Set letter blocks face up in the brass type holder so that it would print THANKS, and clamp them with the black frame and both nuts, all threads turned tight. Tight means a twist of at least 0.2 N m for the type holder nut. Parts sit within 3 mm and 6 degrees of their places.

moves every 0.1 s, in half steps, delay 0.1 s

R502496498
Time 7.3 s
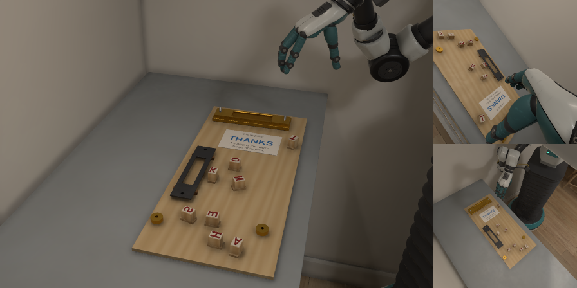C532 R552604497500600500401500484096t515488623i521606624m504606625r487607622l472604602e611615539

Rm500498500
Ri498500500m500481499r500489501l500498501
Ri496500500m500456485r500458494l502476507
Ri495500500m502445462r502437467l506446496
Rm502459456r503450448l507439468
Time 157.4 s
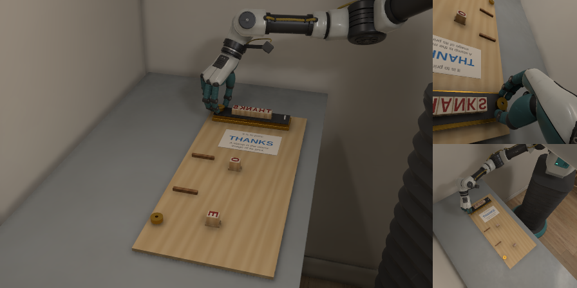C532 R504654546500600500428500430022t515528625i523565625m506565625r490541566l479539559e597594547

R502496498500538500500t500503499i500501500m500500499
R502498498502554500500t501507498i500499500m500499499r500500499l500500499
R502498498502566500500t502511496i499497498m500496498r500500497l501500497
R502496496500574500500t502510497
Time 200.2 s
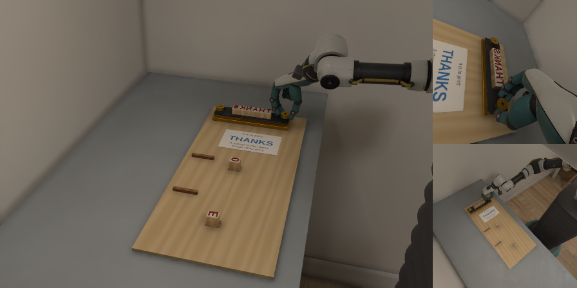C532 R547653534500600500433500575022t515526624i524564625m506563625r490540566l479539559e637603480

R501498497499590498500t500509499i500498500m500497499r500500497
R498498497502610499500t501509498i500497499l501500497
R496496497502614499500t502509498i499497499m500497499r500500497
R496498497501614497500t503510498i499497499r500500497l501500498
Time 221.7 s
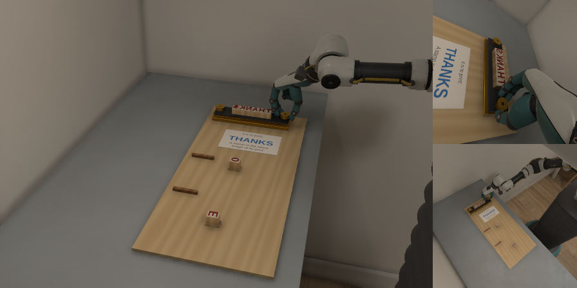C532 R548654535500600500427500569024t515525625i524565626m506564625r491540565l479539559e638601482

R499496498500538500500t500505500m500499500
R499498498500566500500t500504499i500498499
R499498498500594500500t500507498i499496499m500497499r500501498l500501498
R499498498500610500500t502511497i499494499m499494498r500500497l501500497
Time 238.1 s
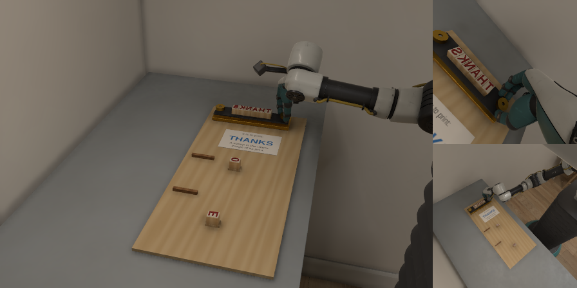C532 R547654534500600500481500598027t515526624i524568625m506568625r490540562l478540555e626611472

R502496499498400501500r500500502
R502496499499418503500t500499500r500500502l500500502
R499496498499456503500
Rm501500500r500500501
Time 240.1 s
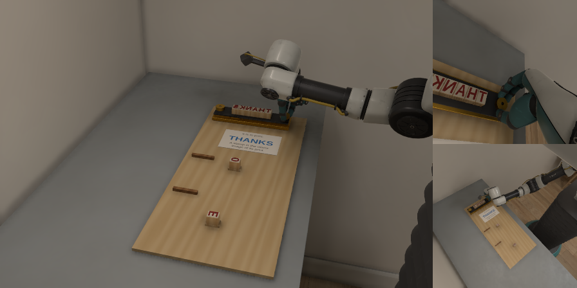C532 R548654535499600499564501577018t513529624i523562625m507561625r490540559l479540553e593609465

R497496499500582500500r500501498l500501498
R498496501500570500500
R498496501500554500500t506510498m499495498
R500496500500530500500r499501499l500501499
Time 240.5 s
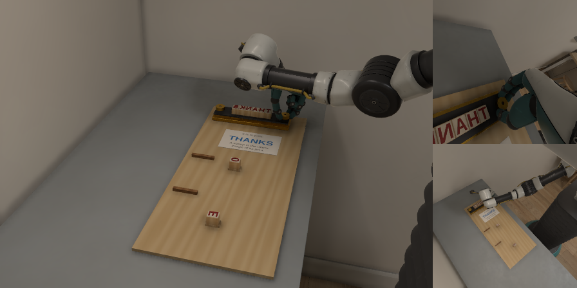C532 R548654534500600500595500532018t513530624i523563625m507562625r491541557l479541551e577596467

hold
hold
R501496497500500500500i499494499r500502499
hold
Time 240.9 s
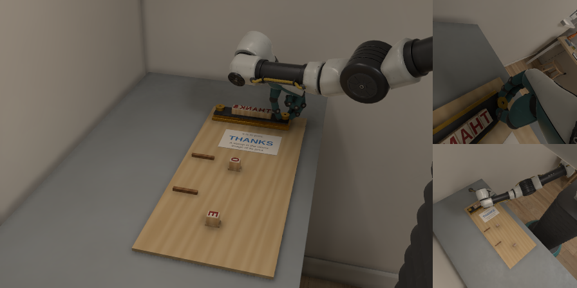C532 R548654534500600500597500525018t514530624i523563625m506562625r490541556l478542551e576594468

hold
hold
R501496497500500500500
hold
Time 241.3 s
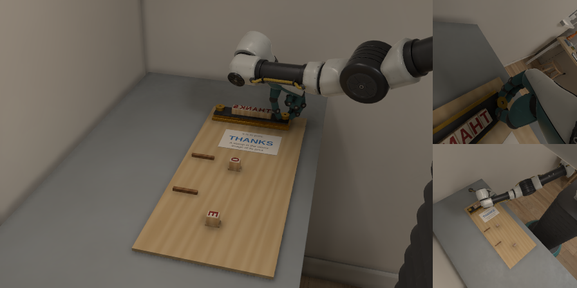C532 R548654534500600500597500524018t515530624i523564625m506562625r490543555l478542550e575594468

Rt502509498
hold
Rm500496498
R502496499501494502500t501504499i500497499m500498499
R501496502501486502500t500499500i500501500m500501500
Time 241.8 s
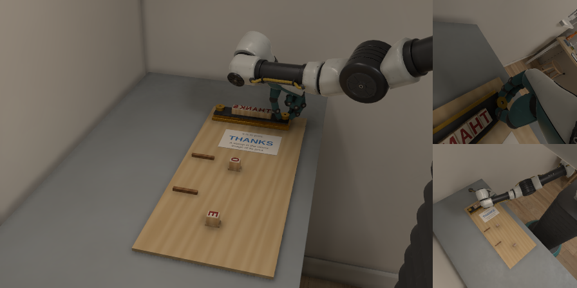C532 R547654534501600500597499525018t515530624i523564625m506562625r490543555l478542550e576595468

R500496504501468502500t500497500i500502500m500502500
R501496502501444502500t500496500i500503500m500504500
R502496499501426502500
R503496498500414500500t500499500i500502500
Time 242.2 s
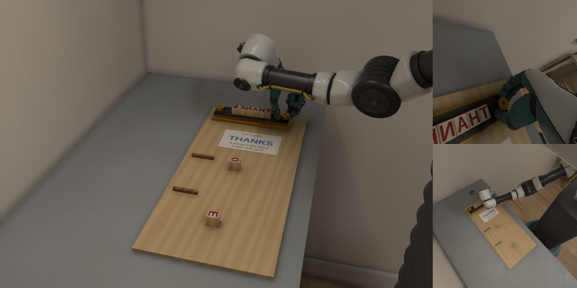C532 R547654535500600500583500556025t515526624i523567625m506566625r490543555l478542550e587605465

R502496499500406500500
R501498497500400500500m500501500r500499502l500499501
R501496497501400502500t500499500m500502500r500498506l500498505
R503496496500400500500
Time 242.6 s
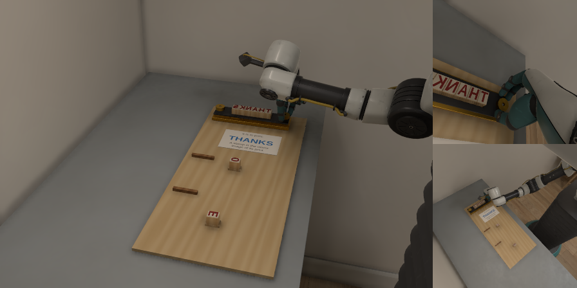C532 R547654535500600500530500595026t515526624i523568625m506567625r490542558l478540552e607614466

R503496498500400500500r500499503
R501498497498400501500r500500502l501500502
R499498498498400501500m501500500r500500502
R499496498499400503500l500500502
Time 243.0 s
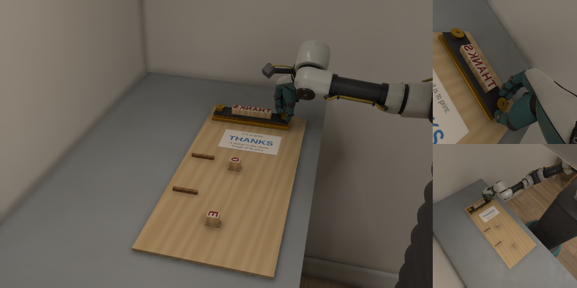C532 R547654535501600500462500592028t515525624i523568625m506568625r490541562l479540556e629610474

R502496499499408503500r500500502l500500502
R502496499499438503500r500500502
Rr500500502l500500502
hold
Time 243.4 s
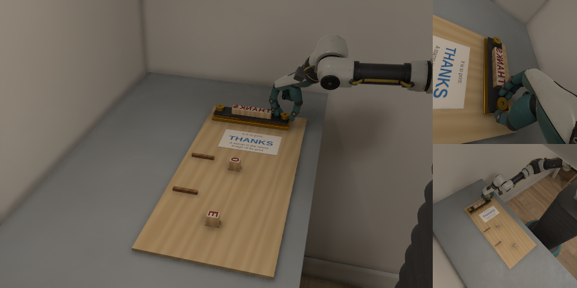C532 R548654535500600500425500567028t515525624i523568625m507568625r490541565l478540558e638600482

Rr500499501
Rr500499501l501500501
R500496500500504500500t500504501i500495500m500496501
R500496500500508500500
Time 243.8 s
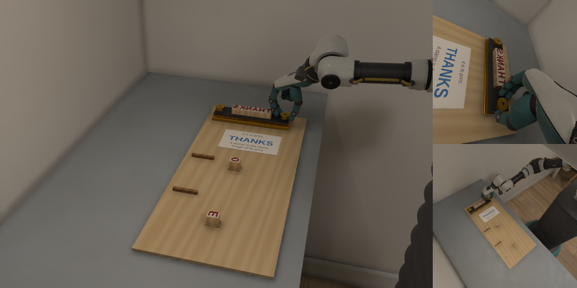C532 R547654535500600500426500567028t515525624i523568625m507568625r490540566l479539560e639600482

R499496498500518500500t500505500i500495500m500495500
R499498498500532500500t500503499i500499500m500500499l500500499
R499498498500554500500t501507498i500498499m500499499r500501498l500500498
R499498498499582498500t502511496i500496498m499497498r500500497l500500497
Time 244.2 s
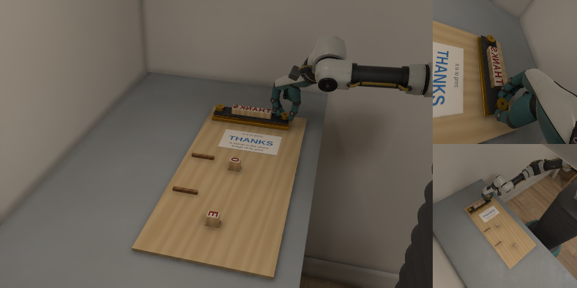C532 R548654535500600500443500582021t514528624i524563625m507564625r490540565l479540559e635605479

R499498498500604500500r500500497
R497496499500614500500t502511498i499495499m500495499r500500497l501500497
R497496499502614499500t502511498i499495499m500496499r500500497
R497496499501616497500r500500497l501501498
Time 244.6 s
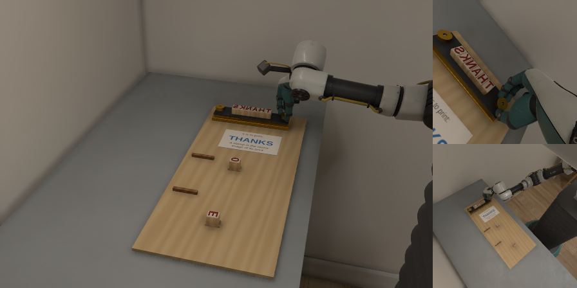C532 R548654535499600499503501600018t514529624i524562625m506562624r490540562l479540556e621613470

R499496498501614497500m500497499r500500497l500500498
R499496498501614497500t504512497l500500498
R499496498501604497500r500501497l500500498
R499496498500586500500
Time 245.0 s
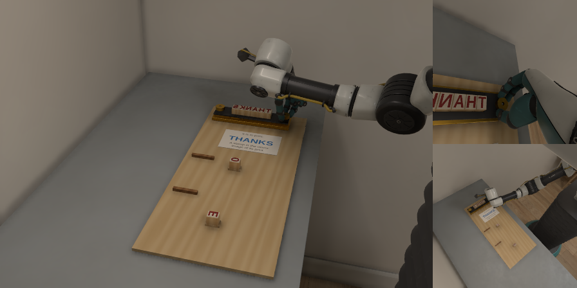C532 R548654535499600500572501569018t513530624i524562625m506563625r491540559l479540553e595610465

R500496500500574500500
R500496500500562500500t505510497m500495498r499501499l500501499
R500496500500540500500
hold
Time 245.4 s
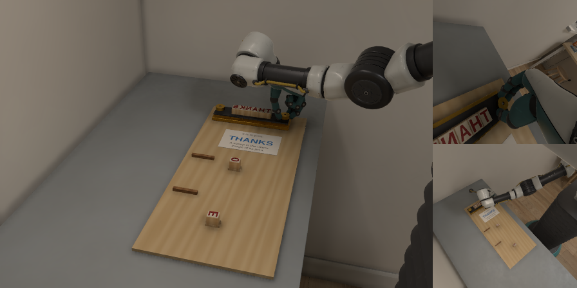C532 R547654535500600500597500526018t513531624i524563625m506564625r490541557l478541552e576595468

R502496499t506509498i498494498r500502499l500501499
hold
hold
R501496497500500500500
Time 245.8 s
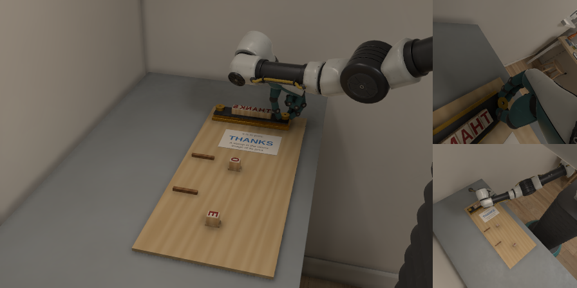C532 R547654535500600500597500525018t514530624i523563625m506563625r490543556l478542551e576594468

hold
hold
hold
hold
R500496500501492502500t502505499i500496499m500497499
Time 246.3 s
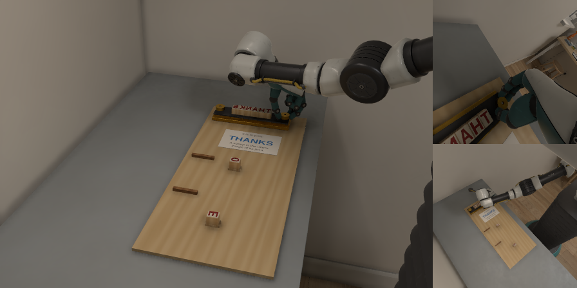C532 R547654534500600500597500524018t515530624i523563625m506563625r490543556l478542551e576594468

R501496502501480502500t500501500i500499500m500499500
R501496502501458502500t500498500i500502500m500502500
R500496500500436500500t500497500i500504500m500503500
R502496499500420500500i500503500
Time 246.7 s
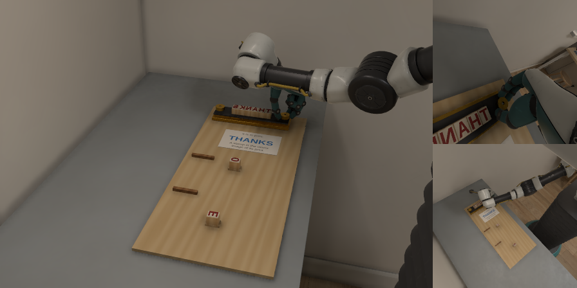C532 R547654535500600500587500549022t515528624i523565625m506566625r490543556l478542551e584603466

R503496498500410500500t500498500
R503496498501402502500m500501500r500499501l500499501
R503496496500400500500r500499502
R501496497500400500500t500499500i500501500m500501500l500499501
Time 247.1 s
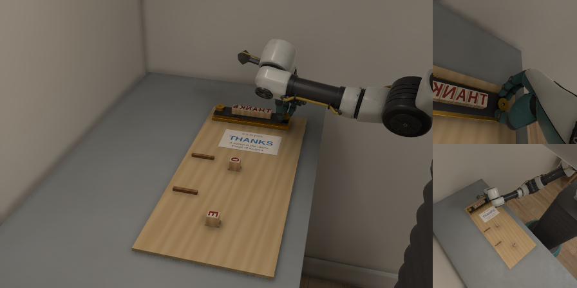C532 R547654535500600500540500592026t515526624i523567625m506567625r490542557l478541552e604613466

R501496497500400500500r500498506l501498505
R501498497499398503500
R501496497499400503500r500499504
R501496497499400503500r500500502l500500502
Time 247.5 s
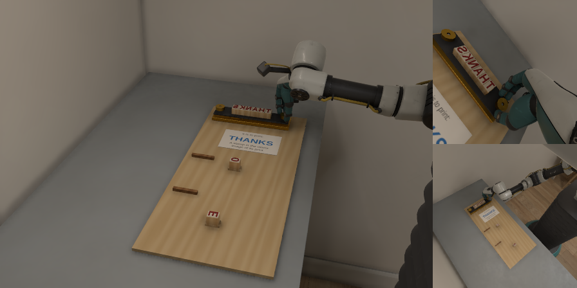C532 R547654535500600500472500596027t515526624i524568625m506568625r490540562l479539556e626611473

R499496498498400501500r500500502l500500502
R500496500498416501500m500501500r500500502
R500494500499456503500r500500502l500500502
R500496500499486503500
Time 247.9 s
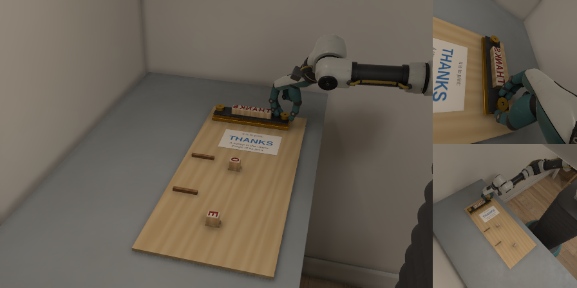C532 R548654535501600500426501567027t515526624i523568625m506568625r490540565l478539558e638600482

Rr500500501
hold
Rt500504500i500496500m500496500
R500496500500506500500i500495500l501500500
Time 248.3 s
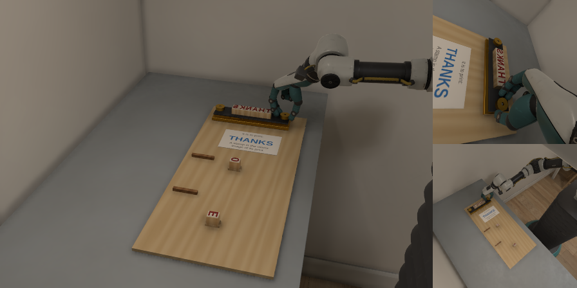C532 R547654535500600499426500567026t515526624i524567625m506568625r490540566l478539559e638600482

R500496500500512500500t500504500m500496500
R499496498500524500500t500502500i500500499m500501500
R499498498500538500500t500506498i500499499m500499499r500500498l500500499
R499498498502566499500r500500497l500500497
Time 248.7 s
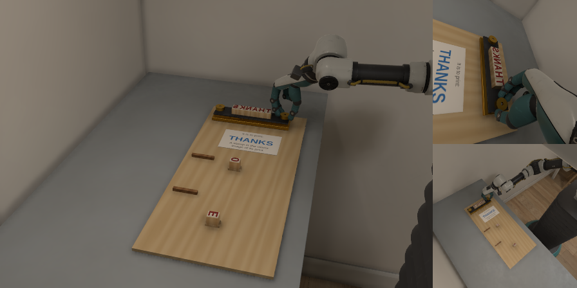C532 R548654535500600499437501578022t514528624i524564625m506565625r490540565l479539559e636603480

R499498498502592499500t501507498i500498500
R496496497502608499500t502508499m500498500r500500497l501501497
R496496497500612500500t503509498i499497499r500500497
R497498499500616500500t503510497m500498499l501501498
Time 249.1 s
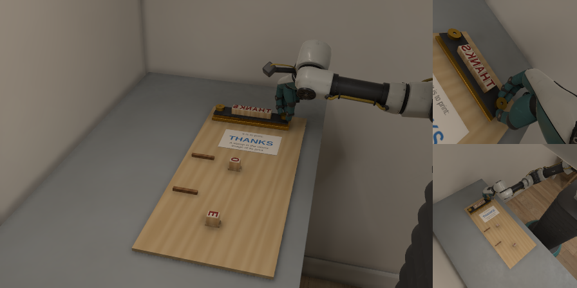C532 R548654535499600499500501600020t513529624i524563625m506563624r490540561l479540555e618614469

R497498499501616497500r500500497l500500498
R497496499501614497500t504512497i500496499m500497499l500500498
R497496499501612497500r500501497l500500498
R498496501501596497500l500501498
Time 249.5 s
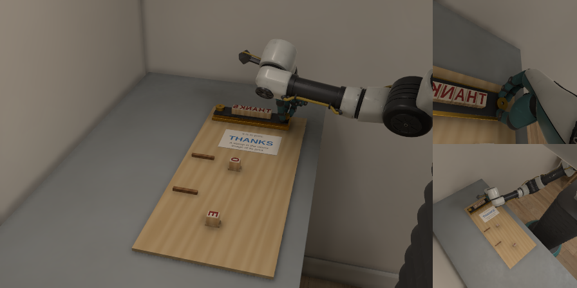C532 R548654534499600500571501571019t513529623i524563624m506563624r490541558l479540553e593609465

R500494500501580497500t505511498
R500496500500568500500r499501499l500501499
R500496500500556500500
R500496500500530500500
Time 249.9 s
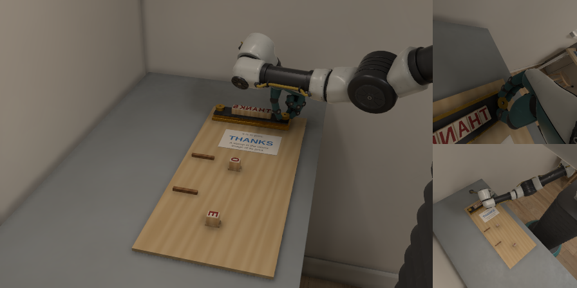C532 R547654534500600500596500529018t513530624i524563625m506564624r490542557l478541551e577596467

Ri499495499r500501499
hold
R503496501
R501496497
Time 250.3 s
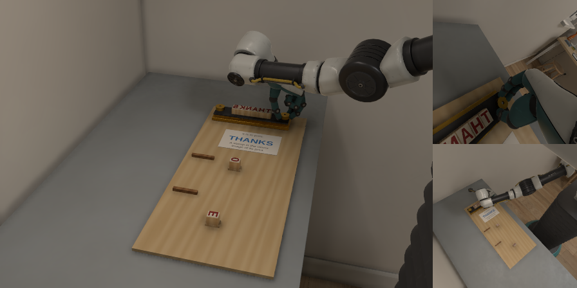C532 R547654534500600500597500525018t513530624i524564625m506564624r490543556l478541551e575593468

Rt506509498m500495499
hold
R502496499
Rt504508498m500496498
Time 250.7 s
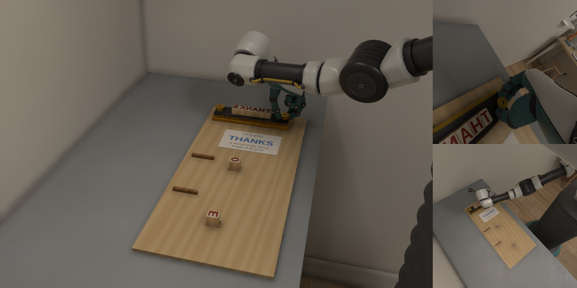C532 R547654534500600500597500525018t515530624i524564625m506563625r490543556l478541551e575594468

R501496502500494500500t501504499i499497499m500498499
R501496502501486502500t499500500i500501500m500501500
R501496502501466502500t500498500i500503500m500503500
R503496501501444502500t500497500i500503500m500503500
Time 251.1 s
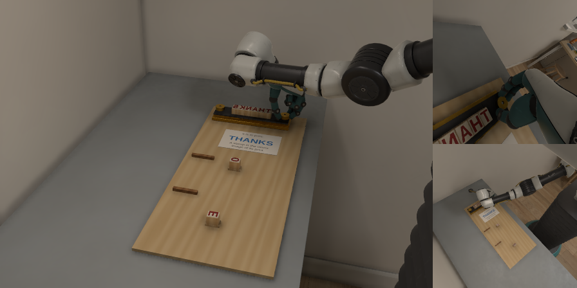C532 R547654535500600500594500535021t513529624i524566625m506565625r490543556l478541551e579598467

R504496500500428500500i500502500m500502500
R503496498500412500500
R503496496500396500500t501499500r500499502l500499502
R503498496501384502500t501499500r500500503
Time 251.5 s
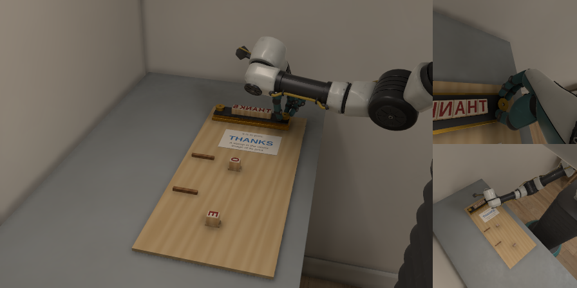C532 R547654535500600500558500581025t514527624i524568625m506567625r490542557l478541552e597611465

R503496498501382502500r500499502
R502496499500380500500r500499502l500500501
R501496497500380500500
R500498496499410503500l501500501
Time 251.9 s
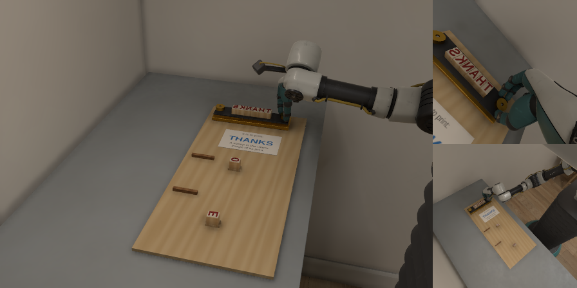C532 R548654535501600500480500598027t515526624i524568625m506567625r490541560l478541554e623612471

R500502496499452503500
Rr500500501l500500501
R497500499m500501500r500500502l500499502
Ri500501500l500499502
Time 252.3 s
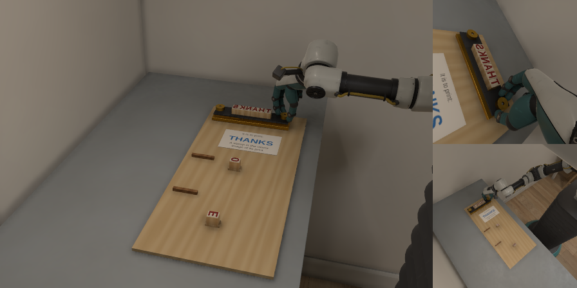C532 R547654535500600500460500592027t514526624i524567625m506567625r490541561l478540555e630609475

R500500500r500500502l501499502
hold
Rt501506500i500497500m500494500r500499504l501500503
R500498500t501509500i500495500m500491500l500500503
R501496497t501499500i500496500m500496500
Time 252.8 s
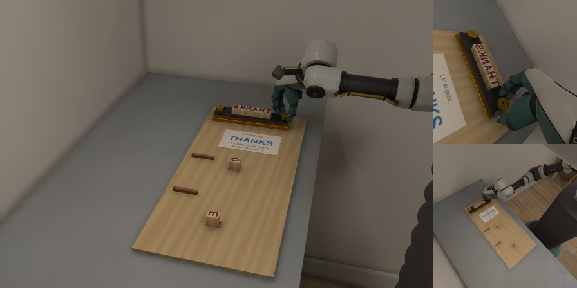C532 R547654535500600500460500592025t514526624i524567625m506565625r490540565l479539558e630609475

R499494498i500496500m500496500
R499496498i500496500m501500500
Rt501508499i500499500m500498499
R500496496500502500500t501517496i499496498m500495497r500500498l500500498
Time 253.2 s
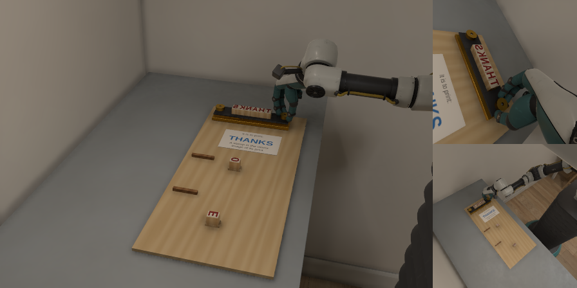C532 R547654535500600500460500592022t515525624i524562625m506562625r490540566l479539560e630609475

R500496496500508500500t501514497r500500497l501500497
R499496498500518500500t502514497i499494498m500493498r500500497
R499496498500528500500t502515496i499492498m499492497r500500497l501501497
R499496498500538500500t503517495m499491496r500500497
